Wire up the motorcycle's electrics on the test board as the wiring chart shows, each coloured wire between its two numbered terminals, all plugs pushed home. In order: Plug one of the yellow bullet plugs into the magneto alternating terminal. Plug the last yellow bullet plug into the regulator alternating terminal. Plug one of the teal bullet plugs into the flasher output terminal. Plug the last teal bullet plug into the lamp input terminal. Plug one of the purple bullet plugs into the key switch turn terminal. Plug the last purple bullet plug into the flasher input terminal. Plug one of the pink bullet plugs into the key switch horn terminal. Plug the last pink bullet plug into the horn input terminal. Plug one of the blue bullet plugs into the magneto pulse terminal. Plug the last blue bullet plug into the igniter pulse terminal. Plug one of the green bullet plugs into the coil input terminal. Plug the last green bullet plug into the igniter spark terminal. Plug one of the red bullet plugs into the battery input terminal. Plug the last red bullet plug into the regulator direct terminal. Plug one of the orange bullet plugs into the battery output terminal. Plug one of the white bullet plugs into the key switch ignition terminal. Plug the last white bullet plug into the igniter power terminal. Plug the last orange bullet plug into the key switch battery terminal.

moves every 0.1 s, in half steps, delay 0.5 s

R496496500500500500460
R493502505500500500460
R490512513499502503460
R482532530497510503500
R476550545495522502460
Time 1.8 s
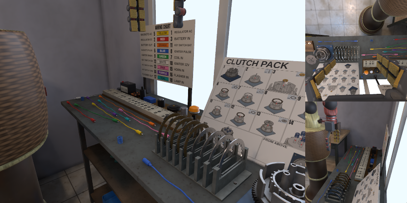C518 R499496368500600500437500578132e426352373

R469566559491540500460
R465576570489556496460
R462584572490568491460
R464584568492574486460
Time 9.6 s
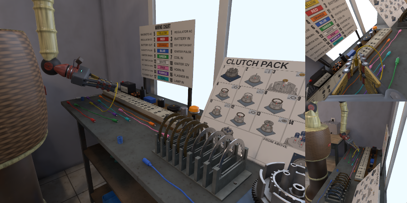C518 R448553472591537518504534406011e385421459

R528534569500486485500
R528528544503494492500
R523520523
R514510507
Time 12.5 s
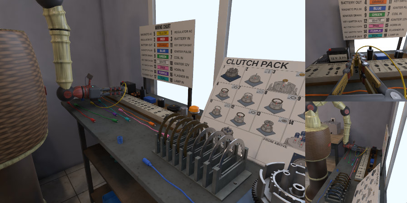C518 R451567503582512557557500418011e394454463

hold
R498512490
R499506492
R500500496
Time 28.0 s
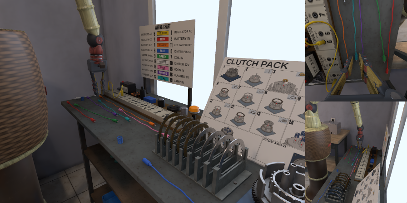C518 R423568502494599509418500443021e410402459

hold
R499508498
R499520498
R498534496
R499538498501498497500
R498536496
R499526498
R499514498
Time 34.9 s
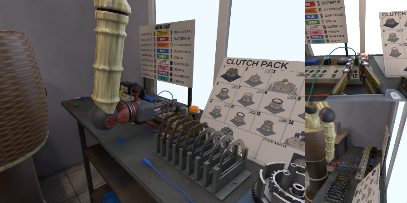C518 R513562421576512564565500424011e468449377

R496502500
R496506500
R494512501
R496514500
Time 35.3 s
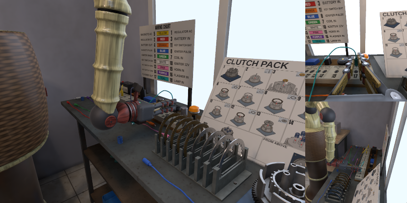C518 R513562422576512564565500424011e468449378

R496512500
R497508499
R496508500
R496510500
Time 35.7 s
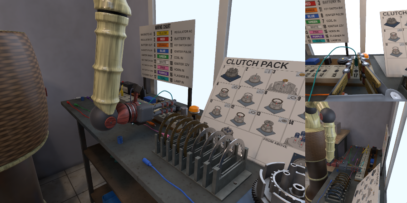C518 R512563422575512565565500424011e468451378

R496510500
R496512500
R494516501
R494520501
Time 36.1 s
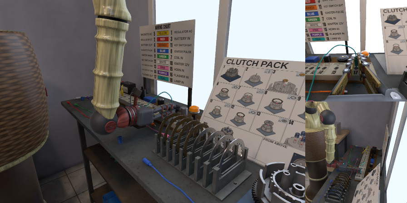C518 R512566422575512565565500424011e468454378

R493522499
R491520500
hold
hold
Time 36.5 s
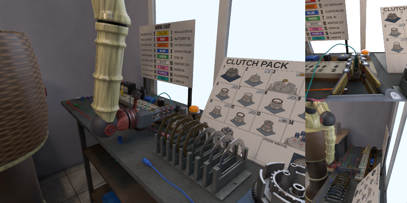C518 R512568422575511565565500424011e468456377

R495504498
R497498499
R497496499
hold
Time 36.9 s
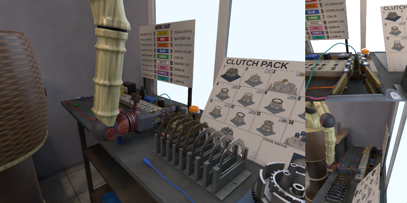C518 R512570422575509565565500424012e467459377

hold
R497496497498500501510
R497496497498500501505
hold
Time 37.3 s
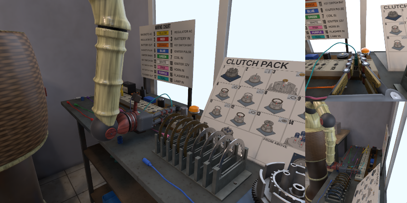C518 R512570422575511565565500424011e468458378

hold
hold
hold
R492494497
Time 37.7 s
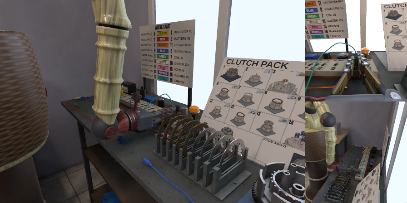C518 R512570422575512565565500424011e468458378

R482488488
R465478474503500503500
R450464461509498511500
R439456455518492525504
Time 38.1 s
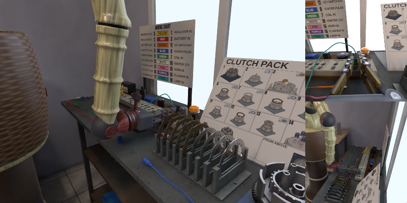C518 R512570422575512565565500424016e468457377

R438452458527484541500
R443454470532472554500
R454460485531462565500
R460466498520454570500
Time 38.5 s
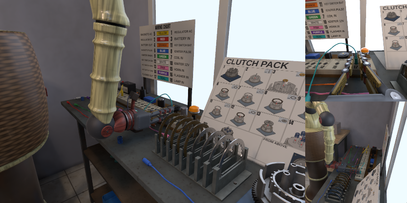C518 R509568419575513565565501424016e467455374

R462470508504448568500
R465472515484444562500
R467478519467442554500
R468482523453446542500
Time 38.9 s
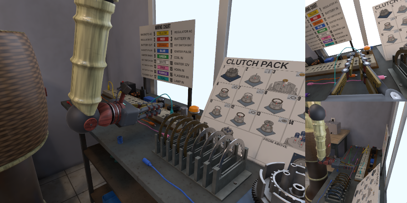C518 R497559411564519574568531433016e466443358

R469486524443450534500
R473486527434452523500
R475490528429456514500
R475494528426460502500
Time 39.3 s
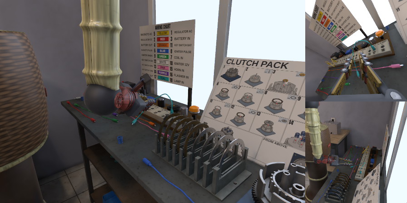C518 R489554412524537590563565457020e468424352

R475500528423464490500
R480508529429470479500
R483520527442476473500
R484532524452480471500
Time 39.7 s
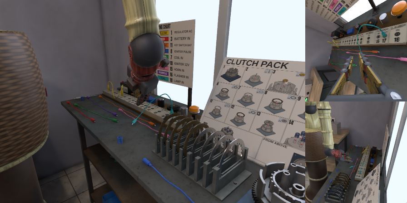C518 R483551416482568571561565454020e468403370

R489544520462484473500
R491552519471488473500
R494552516483492481500
R494542511491496489500
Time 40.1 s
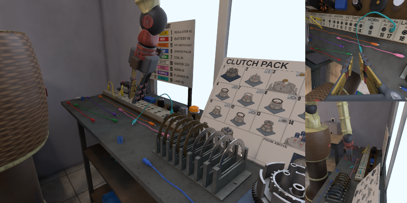C518 R479552422473593524575536445020e461388397

R500524504498498495500
R497508499
hold
hold
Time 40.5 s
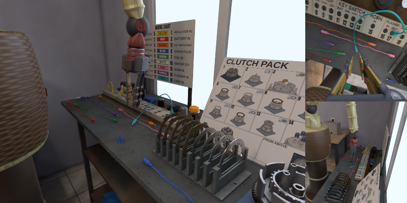C518 R476560425490599494585506448020e457391417

hold
hold
R500498500
R501498497
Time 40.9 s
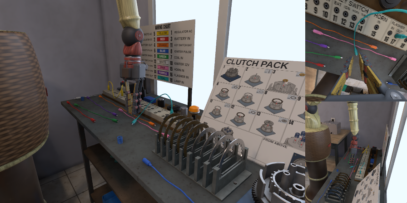C518 R476567427494599490587500450020e457396422

hold
hold
hold
R501506508500494500500
R503516516500488500500
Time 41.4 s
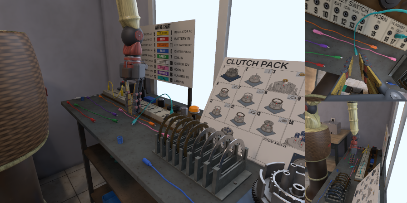C518 R476567427495599491587500450020e457396422

R505532522500482500500
R505544522500480500500
R504546514501484497500
R501538506501492497500
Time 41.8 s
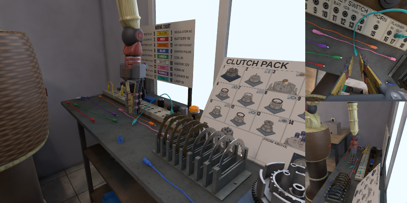C518 R476567427495599491587500450020e457396422

R499522498
R499510498
hold
hold
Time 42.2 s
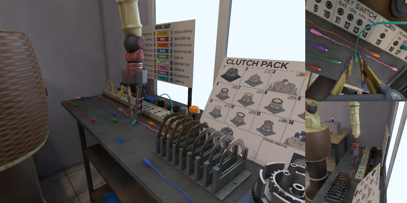C518 R477575431495599490592500461020e458402426

R497504497501500502480
hold
hold
hold
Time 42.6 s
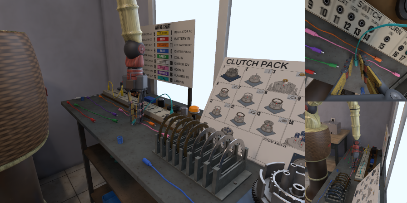C518 R478579432497599490593499463020e459407427

hold
R493502499
hold
hold
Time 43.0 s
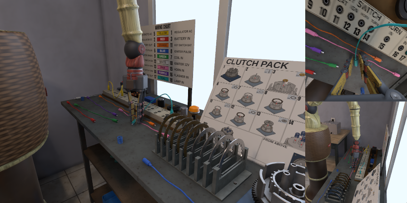C518 R478579432497599490593500463019e459408427

hold
hold
R494488496
R494472496
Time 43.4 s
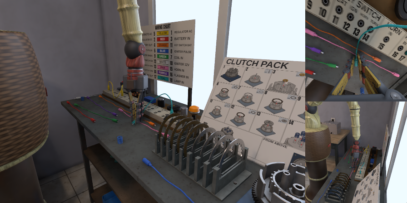C518 R478579432497599490593499463011e459408427

R498444495502502504500
R503420492506506508500
R507410486514510516500
R512412482523514523500
R517422479534518527500
R521432478544522526500
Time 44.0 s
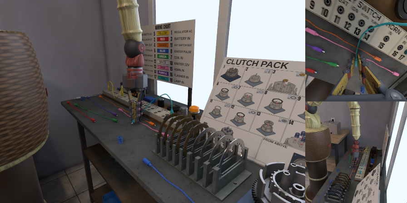C518 R478577432496599490593500464011e459406427

R523446472556528523500
R530456469564532516500
R533468466568536505500
R539476463569538494500
